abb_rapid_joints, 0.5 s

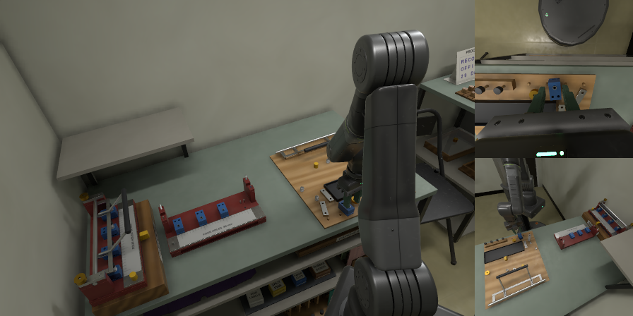R joints 56 37 109 0 34 -25, 220 -353 69, 1 0 -100, 51 86 0, 33. Torso joints 485. Base. Camera 107 386 851, 47 -62 -63, -84 -54 -10
MoveAbsJ [56.1,37.1,108.7,0.5,34.0,-25.5], vmax, fine, tool0;
g_MoveTo 33.4;
Set_torso [485.3];
Set_base [0.0,0.0,0.0];

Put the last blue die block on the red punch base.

MoveAbsJ [55.7,37.1,108.8,0.2,33.9,-24.9], vmax, fine, tool0;
Set_base [0.0,0.1,0.0];
